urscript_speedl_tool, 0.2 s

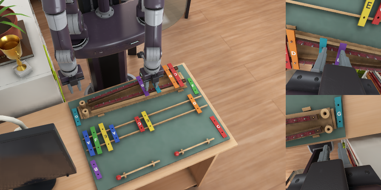R -287 1071 756, 0 100 -1, -92 0 -39, 26. L 50 1099 794, 0 100 -1, -92 0 -39, 36. Base. Camera 1189, 1 83 56, 100 -1 0

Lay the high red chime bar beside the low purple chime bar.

speedl(in_tool([0.002, 0.000, 0.000, 0.00, 0.00, 0.00]), a=5) # right
rq_move(184) # right
speedl(in_tool([0.210, -0.158, 0.003, -0.01, 0.05, -0.04]), a=5) # left
rq_move(158) # left
set_base([0.000, 0.000, 0.00])
